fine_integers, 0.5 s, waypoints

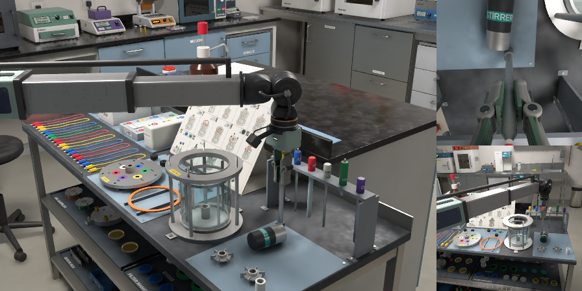R 783 -536 946, 0 0 -100, 0 100 0, 11. Base. Camera -18 -1361 1501, 55 75 -38, 80 -60 -2
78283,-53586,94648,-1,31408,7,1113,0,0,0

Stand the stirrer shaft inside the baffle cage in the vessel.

78239,-53392,100056,1,31402,-1,0,0,0,0
